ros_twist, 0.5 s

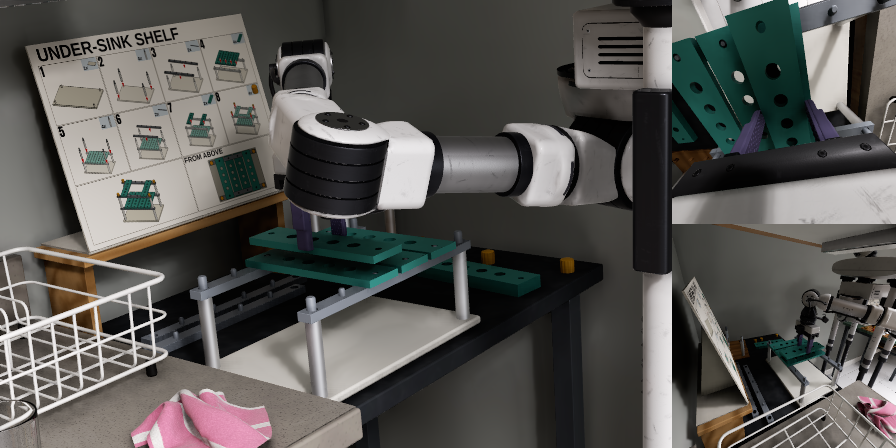R 629 85 1033, 0 -1 -100, 0 100 -1, 57. Base. Camera -320 1098 1406, 65 -72 -25, -75 -65 -9

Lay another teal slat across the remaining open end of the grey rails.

twist: {linear: {x: -0.003, y: 0.139, z: -0.017}, angular: {x: 0.00, y: 0.00, z: 0.00}}
gripper: {position: 0.047}
cmd_vel: {linear: {x: 0.000, y: 0.000}, angular: {z: 0.000}}
